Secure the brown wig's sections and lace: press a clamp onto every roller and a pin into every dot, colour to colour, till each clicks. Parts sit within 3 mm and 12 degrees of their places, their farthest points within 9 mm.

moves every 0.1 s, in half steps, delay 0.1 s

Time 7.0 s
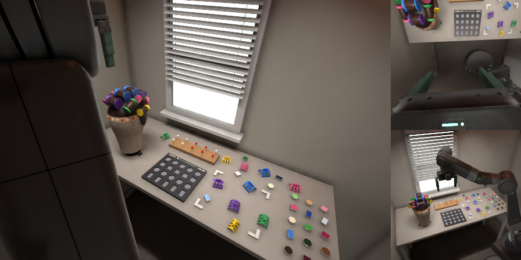C534 R436533373500600500589500455110e468502287

B551542499
B553543499
B554544500
B554544500
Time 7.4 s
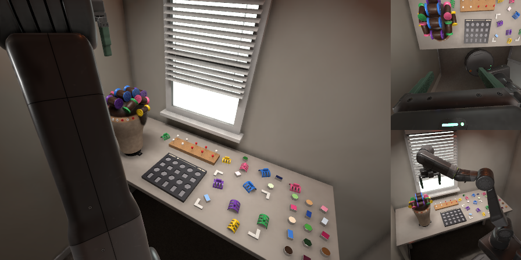C534 R424534400500600500589500455110e456502313

B553544499
B551542499
B549540500
B545537500
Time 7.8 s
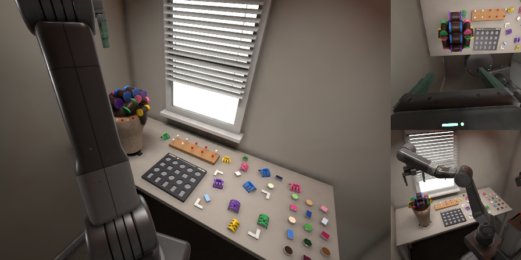C534 R412534427500600500589500455110e444502340

B541534499
B536529499
B530524500
B523519500
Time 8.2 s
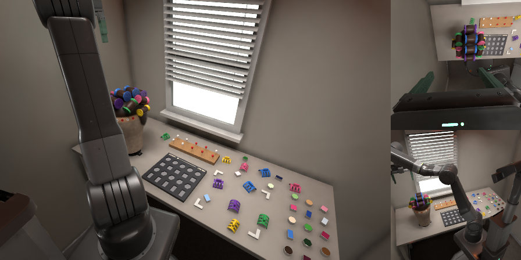C534 R403534447500600500589500455110e435502362

B517514500
B510509500
hold
hold
